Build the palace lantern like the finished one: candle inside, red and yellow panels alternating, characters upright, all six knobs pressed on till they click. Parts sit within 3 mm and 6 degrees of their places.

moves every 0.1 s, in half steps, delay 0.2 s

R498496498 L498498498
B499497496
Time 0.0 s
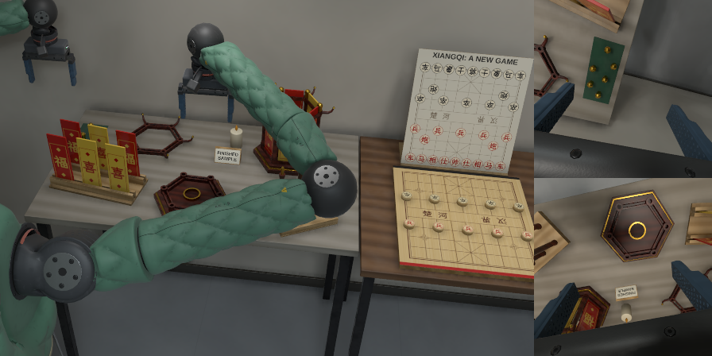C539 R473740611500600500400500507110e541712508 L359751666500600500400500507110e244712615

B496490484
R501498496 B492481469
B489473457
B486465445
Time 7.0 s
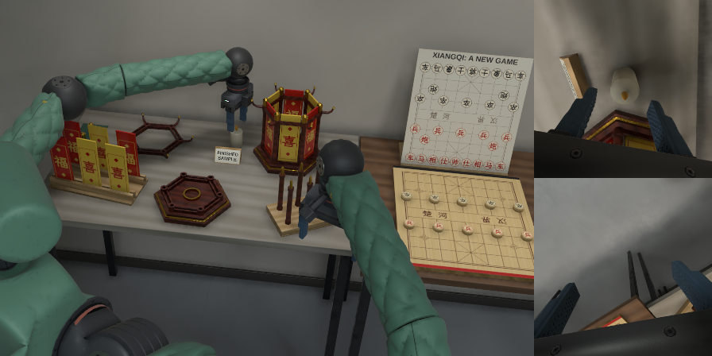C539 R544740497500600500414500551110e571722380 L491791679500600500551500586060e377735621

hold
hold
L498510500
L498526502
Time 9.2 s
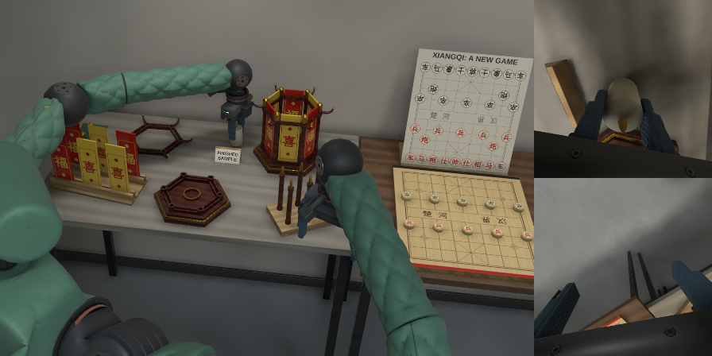C539 R544740497500600500414500551110e571722380 L490800680500600500551500586038e377739622

L484396463e492456497
L471428436e467472504
L460464414e446486509
L456490403e439496510
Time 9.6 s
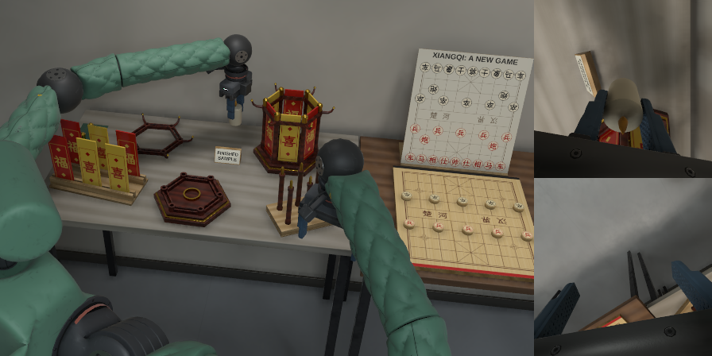C539 R544740497500600500414500551110e571722380 L489777676500600500551500586038e374728621

L457506397e442502508
L457514397e448508507
L456516393e452508506
L456516395e457510505
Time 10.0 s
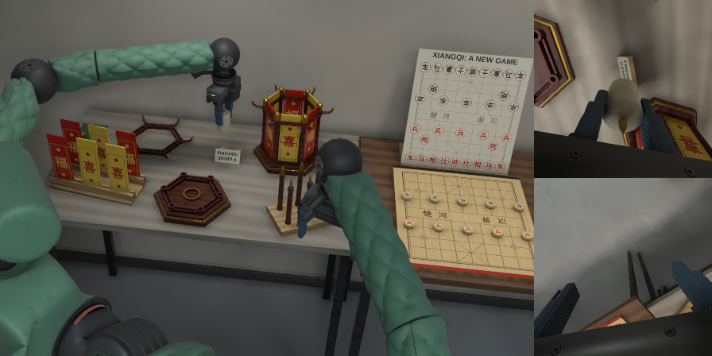C539 R543740497500600500414500551110e571722380 L481774656500600501551499586038e358724623

L456514395e461510503
L456516395e465510502
L459520399e473510501
L460536404e479518502
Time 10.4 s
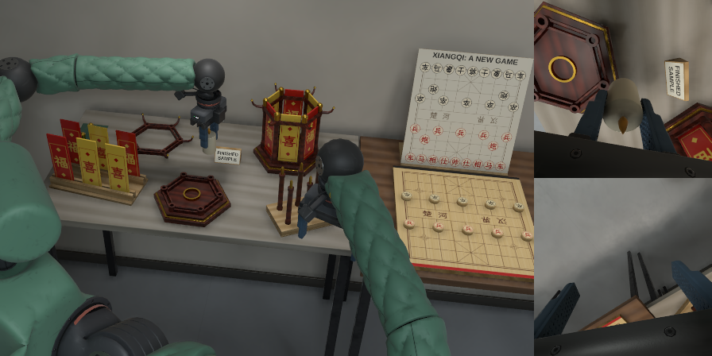C539 R544740497500600500414500551110e571722380 L471778633500600501551499586038e344725624

L464550416e485524503
L476552449
L491544480
L497528495
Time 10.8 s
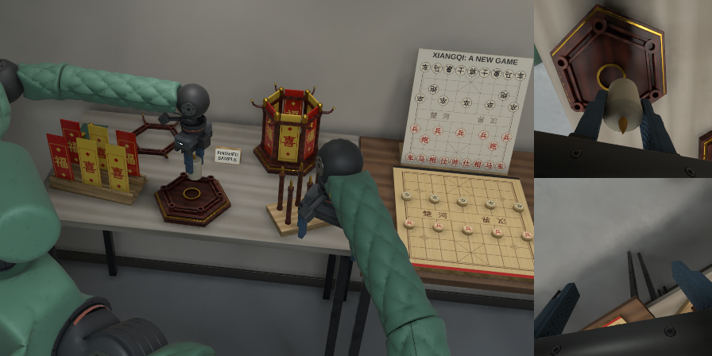C539 R544740497500600500414500551110e571722380 L463785612500600501551500586038e337727624

L496510497
hold
hold
hold
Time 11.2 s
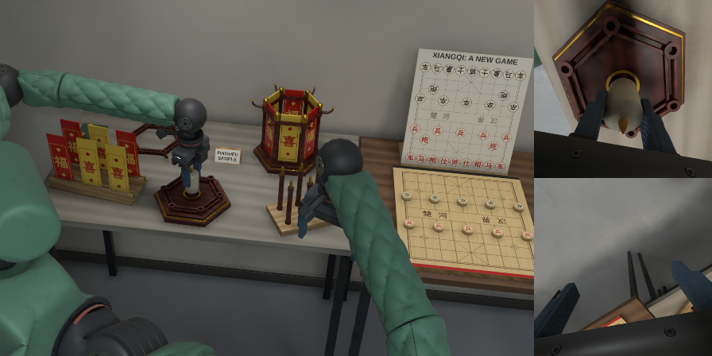C539 R544740497500600500414500551110e571722380 L462792610500600500551500586038e336731625

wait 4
L498498500
hold
hold
hold
L498502500
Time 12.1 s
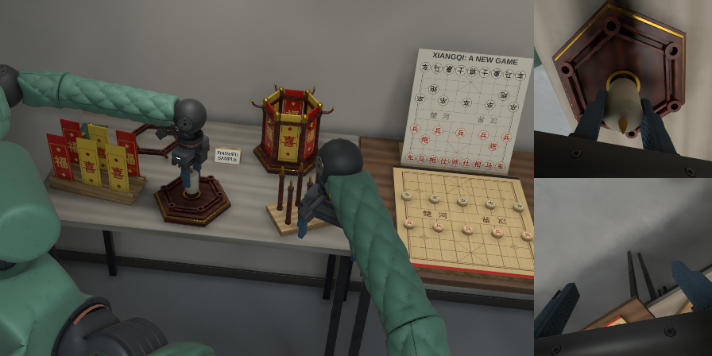C539 R544740497500600500414500551110e571722380 L462793610500600500551500586038e336731625

L496508499
L496514499
L498516500
L498516500
L498514500
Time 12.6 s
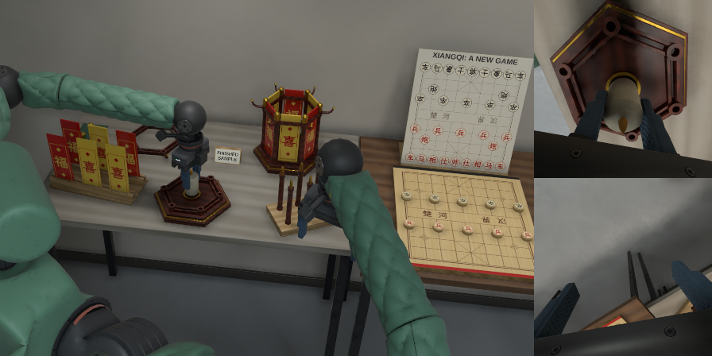C539 R544740497500600500414500551110e571722380 L462795610500600500551500586038e336732625

L498508500
hold
hold
L496498499500500500519
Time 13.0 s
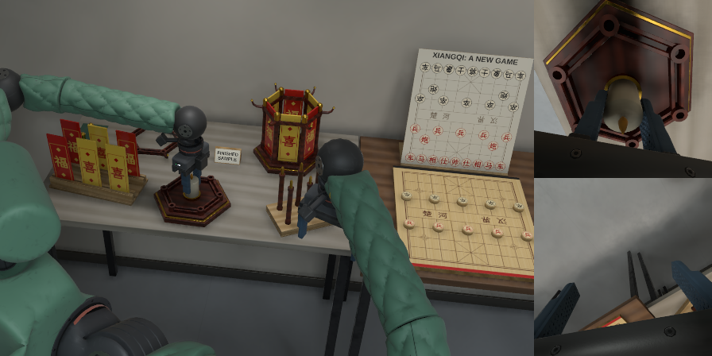C539 R544740497500600500414500551110e571722380 L462798610500600500551500586038e337734625

hold
hold
L498498500
L498486500
L498466500e506486499
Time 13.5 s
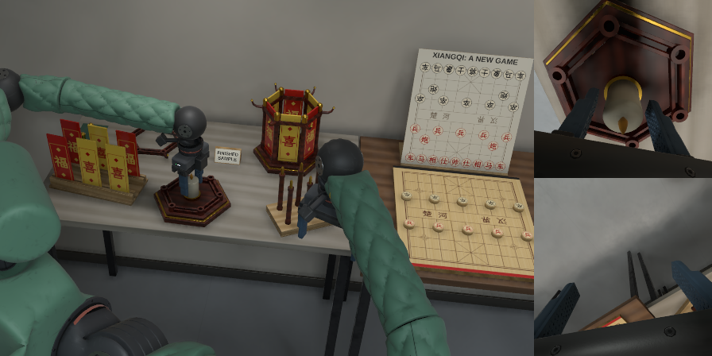C539 R544740497500600500414500551110e571722380 L462798610500600500551500586057e336734625

L503440496e513468496
L511414494
L531406487500500500478
L556418479
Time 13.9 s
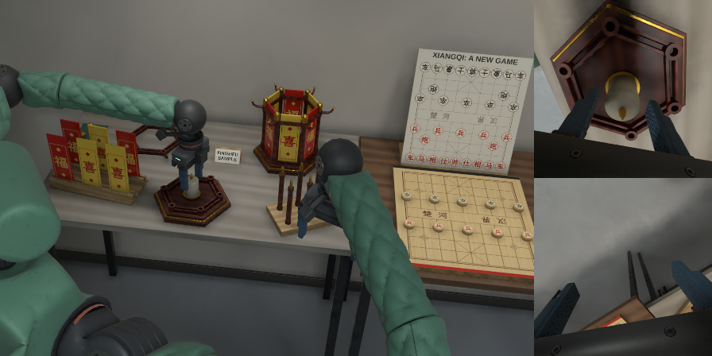C539 R544740497500600500414500551110e571722380 L462792610500600500551500586057e337730625

L578438473e589470493
L589456467e603474490
L594466464e608482486
L596470464e609488483
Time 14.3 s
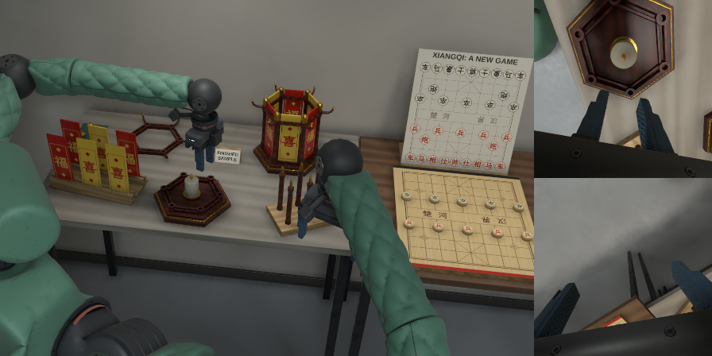C539 R544740497500600500414500551110e571722380 L474774606500600500551500586035e349721623

L595470466e607492478
L595470466e610492473
L595470466e607492468
L596472464e606492464
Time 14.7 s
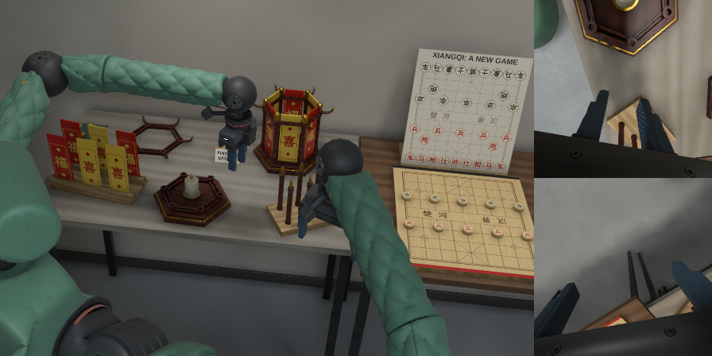C539 R544740497500600500414500551110e571722380 L496768598499600500551501586035e371717619

L596478464e607498460
L596490464e607506456
L576508471500500498500e590514463
L537524486
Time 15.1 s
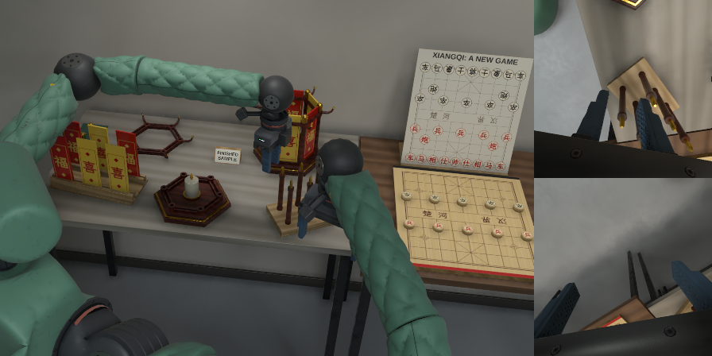C539 R544740497500600500414500551110e571722380 L518762590499600500551501586035e393713612

L509526497
L498514500
L498502498
hold
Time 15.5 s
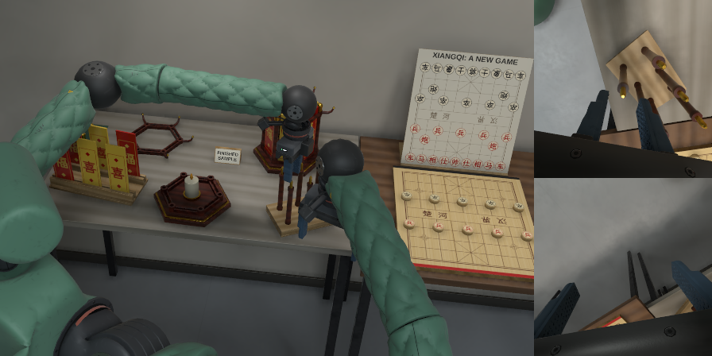C539 R544740497500600500414500551110e571721381 L529767587499600500551501586035e404716607

hold
hold
hold
hold
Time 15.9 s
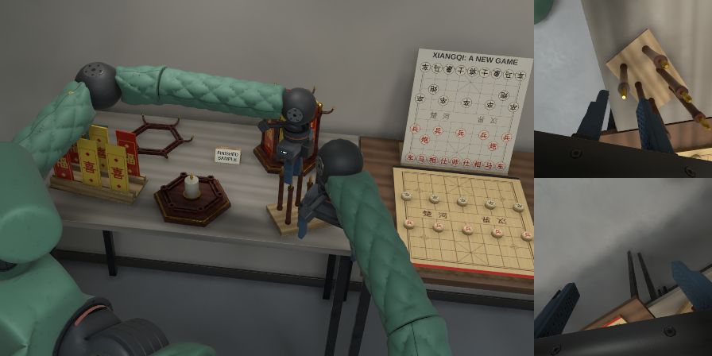C539 R544740497500600500414500551110e571722380 L529767586500600500551500586035e404716607

hold
L496496499
hold
hold
L496496499
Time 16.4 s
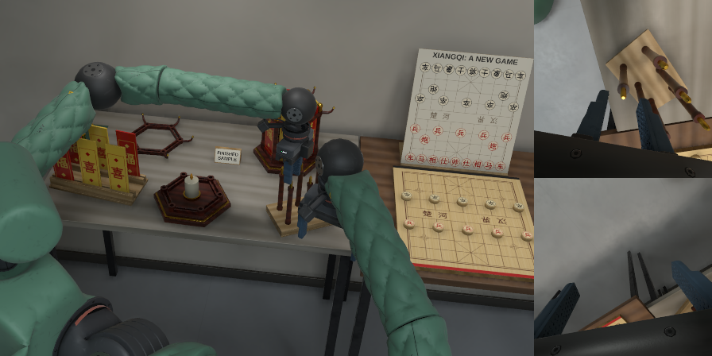C539 R544740497500600500414500551110e571722380 L529767586500600500551500586035e404716607

hold
L496500499
L498512500
L498526500
L498540500
L498550500e512528500
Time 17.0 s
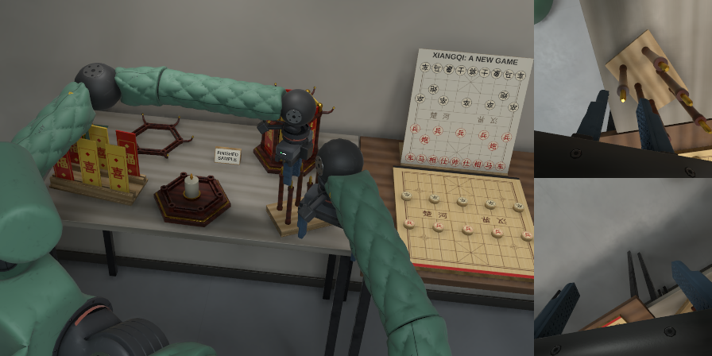C539 R544740497500600500414500551110e571722380 L529769586500600500551500586035e404717608

L496546499e512528500
L496530499e512526500
L498516498
hold
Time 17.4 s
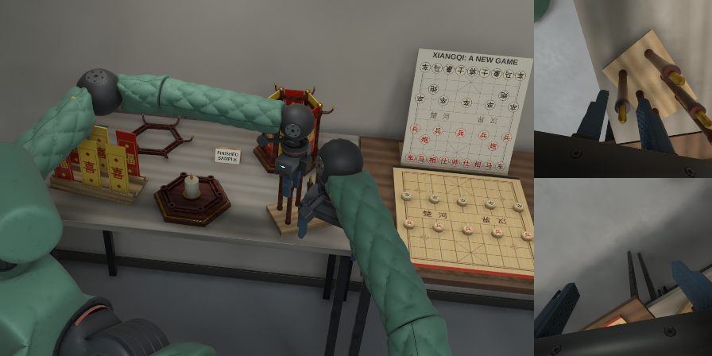C539 R544740497500600500414500551110e571722380 L529780587500600500551500586035e404722609

hold
L496496499500500500474
hold
hold
hold
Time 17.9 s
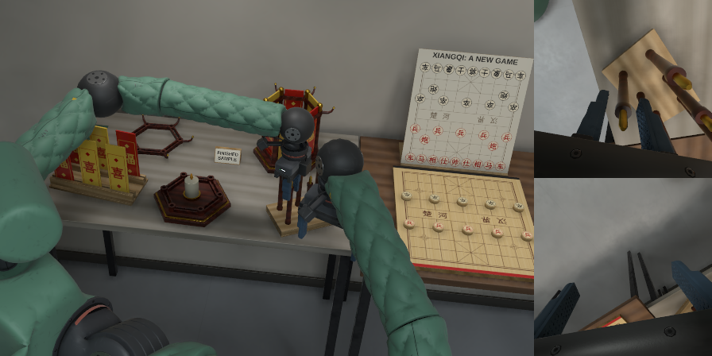C539 R544740497500600500414500551110e571721380 L529781586500600500551500586035e404723609

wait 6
L498498500
hold
hold
L498480498
L498460500
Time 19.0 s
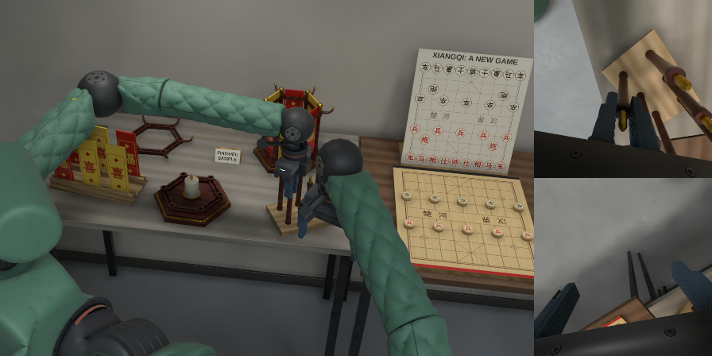C539 R544740497500600500414500551110e571721380 L529781586500600500551500586015e404723609

L492440501
L480432500e495472495
L449434503e466470508
L418448506e439480522
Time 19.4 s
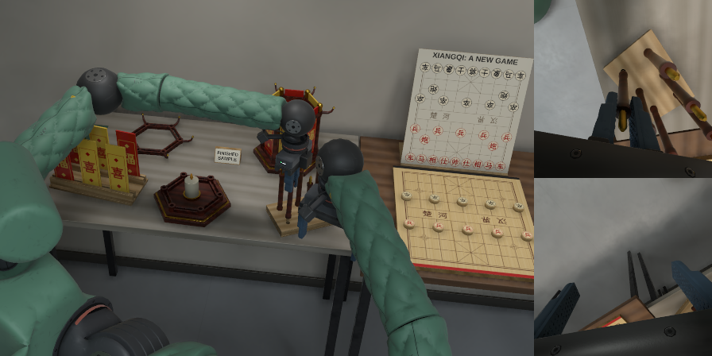C539 R544740497500600500414500551110e571721380 L529774587500600500551500586015e404720609

L399466511e420490531
L395482510e418500530
L393488510e412502529
L395492508e412504525
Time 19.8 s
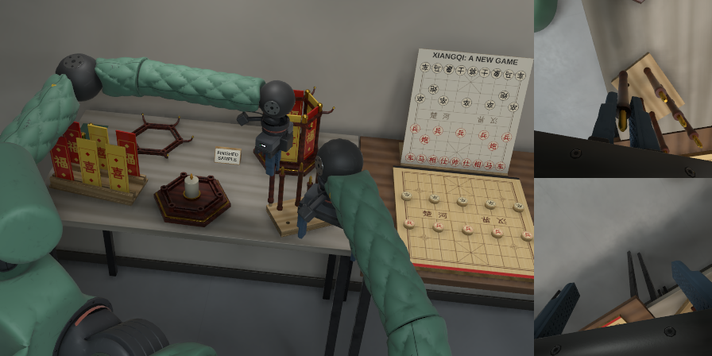C539 R543740497500600500414500551110e571721380 L514763588500600500551500586015e389713613

L393490508e413504521
L393490508e411510519
L393490510e410508515
L392492512e405508512
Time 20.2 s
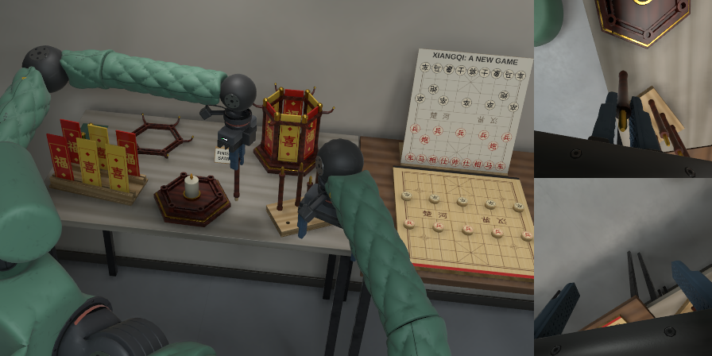C539 R544740497500600500414500551110e571722380 L491761590500600500551500586015e367713619

L393494510e405510508
L395498508e408514504
L401514509e412522503
L413532507e422530503
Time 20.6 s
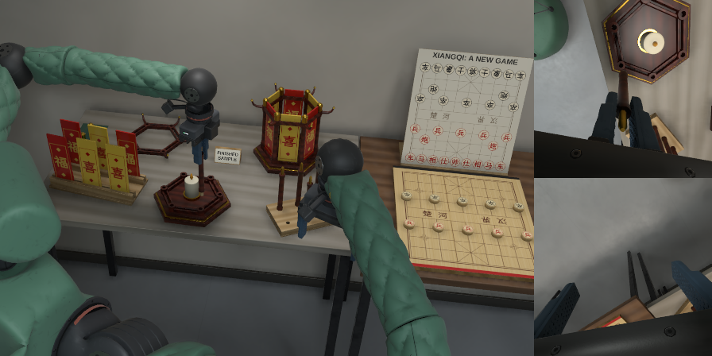C539 R543740497500600500414500551110e571722380 L467760592500600500551500586015e344713621

L444540504e457530503
L477538502e487524504
L496522499
L498508498
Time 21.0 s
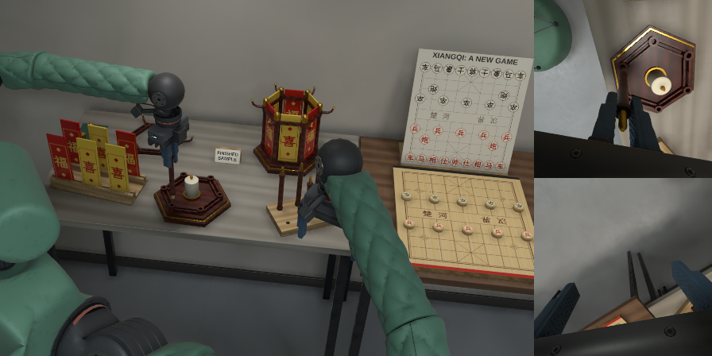C539 R543740497500600500414500551110e571722380 L450766594500600500551500586015e327718622

hold
hold
hold
hold
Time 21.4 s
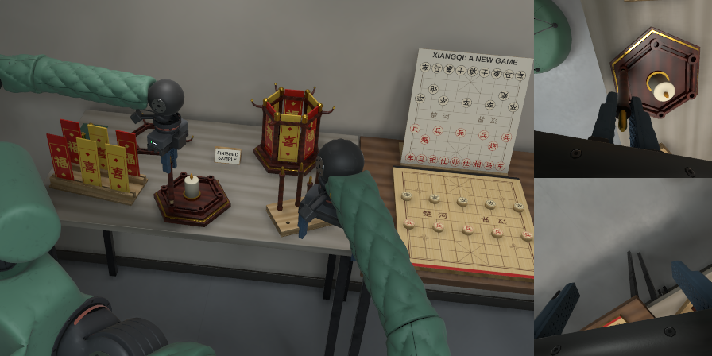C539 R544740497500600500414500551110e571722380 L450770594500600500551500586015e326720622

hold
hold
L496508499
L496518499
L498524502
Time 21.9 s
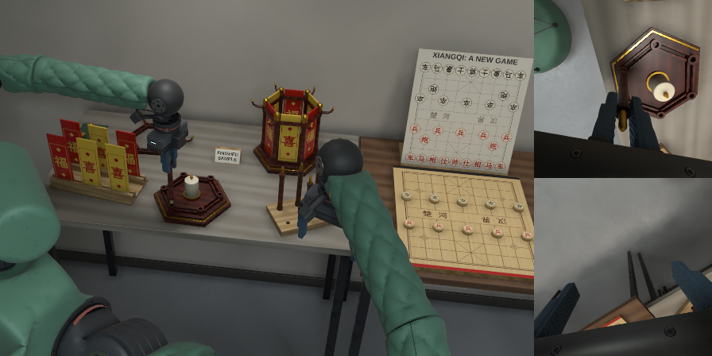C539 R544740497500600500414500551110e571722380 L450770594500600500551500586015e326720622

L498524502
L498514500
L498502498
L498498498502500498500
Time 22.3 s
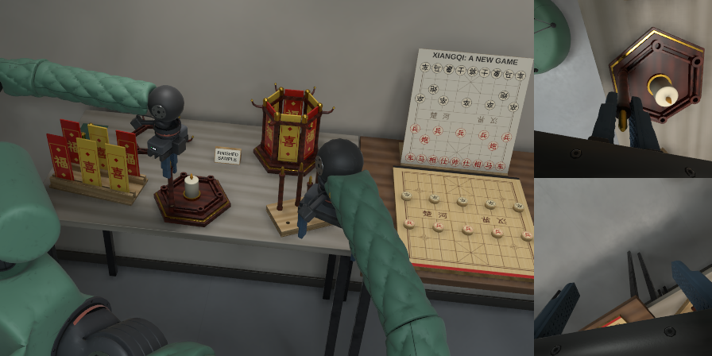C539 R544740497500600500414500551110e571722380 L449775594500600500551500586015e326722623

hold
hold
hold
hold
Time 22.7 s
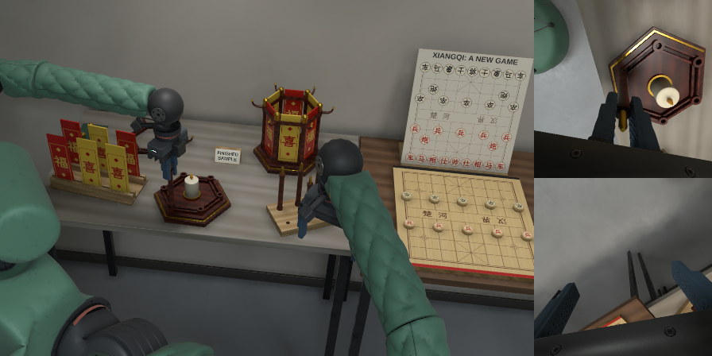C539 R544740497500600500414500551110e571722380 L449775594500600501551499586015e326723623

hold
L498498502
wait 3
L498498500500500500519
hold
hold
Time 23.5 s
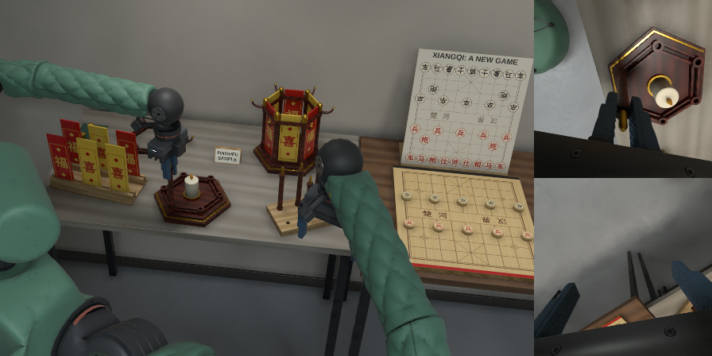C539 R544740497500600500414500551110e571722380 L449775594500600500551500586015e326723623

hold
hold
hold
L496486499
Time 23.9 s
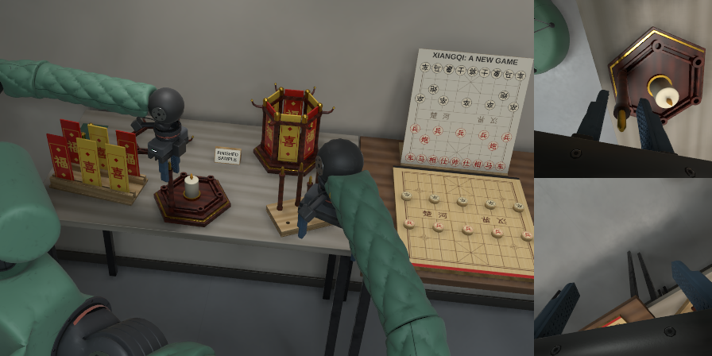C539 R544740497500600500414500551110e571722380 L450776594500600500551500586034e327723623

L496466499
L502438498e511472496
L510412500e519458493
L534412502e543460495
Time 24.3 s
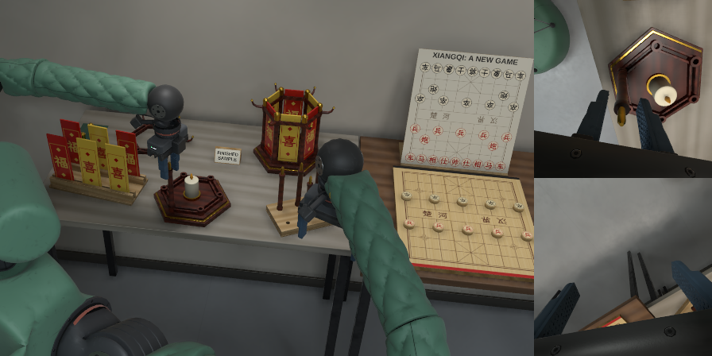C539 R544740497500600500414500551110e571722380 L449772594500600501551500586034e326722622

L570440504e579472500
L600468507e608484501
L608490511e612494499
L606500508e612500495
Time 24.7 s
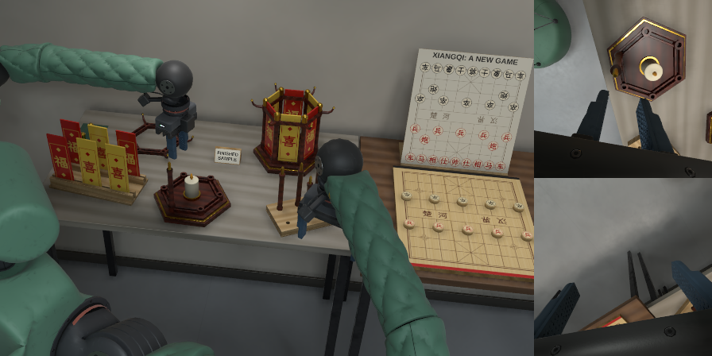C539 R543740496500600500414500551110e571722380 L458756595500600500551500586034e336712621

L604502508e613504491
L606502508e612506487
L608500509e611506483
L610502507500500498500e616508478
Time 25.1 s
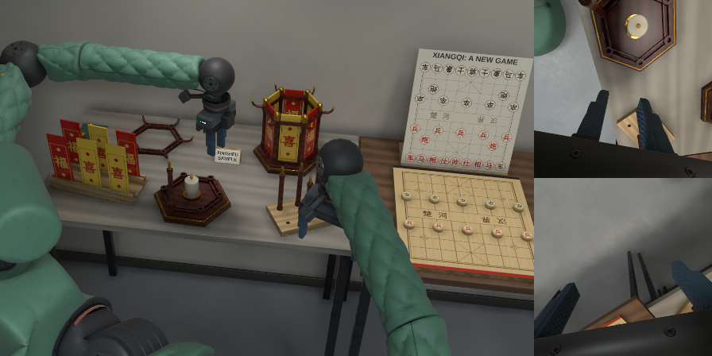C539 R544740497500600500414500551110e571722380 L483755597499600500551500586034e359711620

L608504509e612512473
L606514508e613520469
L596532509e605528470
L572544507e581534478
